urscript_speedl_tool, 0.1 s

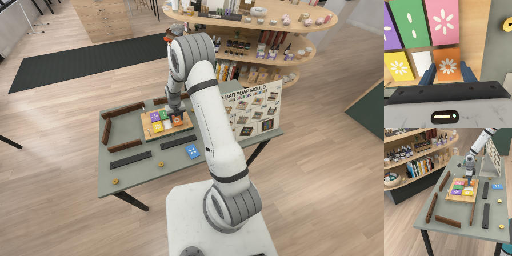R -97 692 583, 0 100 0, 94 0 34, 55. Base. Camera 1563, 0 80 60, 100 0 0

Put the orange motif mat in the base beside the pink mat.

speedl(in_tool([-0.001, 0.000, 0.040, 0.00, 0.00, 0.00]), a=5)
rq_move(151)
set_base([0.000, 0.000, 0.00])
